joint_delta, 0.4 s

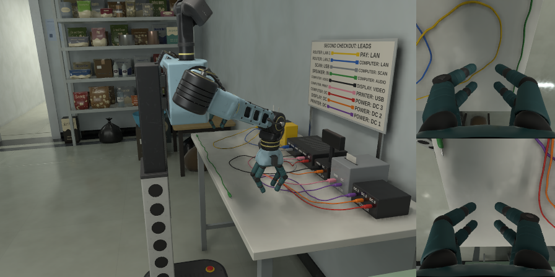R joints 69 110 -97 139 76 -67 32, 256 -368 97, 0 4 -100, 100 -1 0, 30, tips 19 -23 131, 19 23 131, -19 23 131, -19 -23 131. L joints 58 114 -86 126 87 -61 12, 265 454 98, 0 -4 -100, -100 0 0, 30, tips 18 24 131, 19 -23 131, -19 -23 131, -19 23 131. Torso joints 770. Base. Camera -108 -1302 560, 17 94 -29, 98 -19 -3

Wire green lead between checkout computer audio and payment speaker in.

R500506501514494497509501t500500500i500500500m500500500r500500500 L500507495498504507489501t500500500i500500500m500500500r500500500 B482526500
